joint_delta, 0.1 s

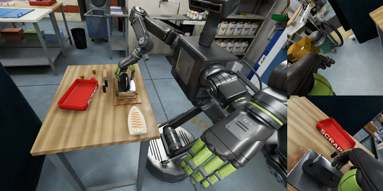R joints 116 34 -106 133 -113 81 -77, 397 -82 950, 3 0 -100, 100 -2 3, 50, tips 15 15 125, 24 79 126, 6 79 125, -10 40 66, -21 39 59. L joints -25 77 84 120 87 -115 27, 270 480 1099, 1 0 -100, -97 -26 -1, 96, tips 15 12 123, 21 -106 124, 4 -106 125, -13 -107 122, -28 -104 102. Torso joints 336. Base. Camera 462 596 1406, -20 -73 -65, -98 20 6

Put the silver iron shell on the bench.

R495500496502492499504501t500500500i500500500m500500500r500500499l500500500 B500500500
